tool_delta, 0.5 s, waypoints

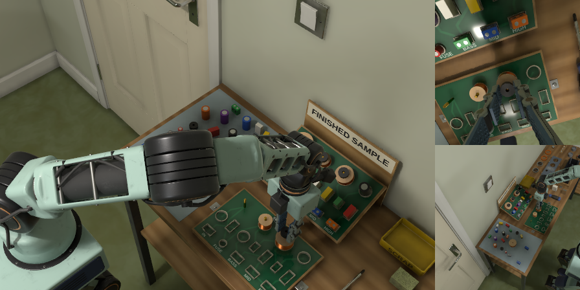R 144 1055 615, 0 100 0, 62 0 -78, 25. Base. Camera 1131, -1 77 63, 100 1 0

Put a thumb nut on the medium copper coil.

R500499511500500500475 B500500500
